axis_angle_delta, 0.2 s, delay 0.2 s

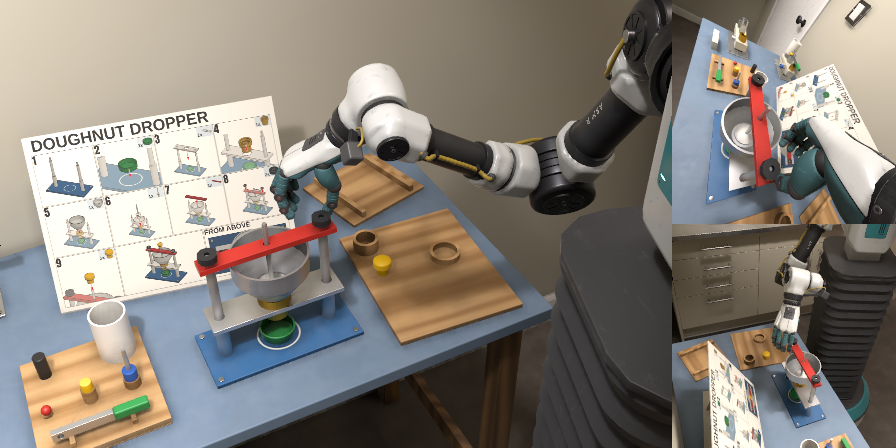R 444 -350 217, 0 0 -100, 96 -26 0, 39, tips 7 23 123, 21 76 125, 3 77 125, -13 76 121, -28 79 109. Base. Camera 447 650 1000, -3 -78 -63, -100 8 -5

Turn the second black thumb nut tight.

position: -0.3 1.3 0.0; rotation: 0.85 -0.13 0.51 0.2; gripper: 4.9; thumb: 0.9 -1.0 0.2; index: 0.0 0.0 0.0; middle: 0.0 0.0 0.0; little: 0.0 0.0 0.0
base: 0.0 0.0 0.0
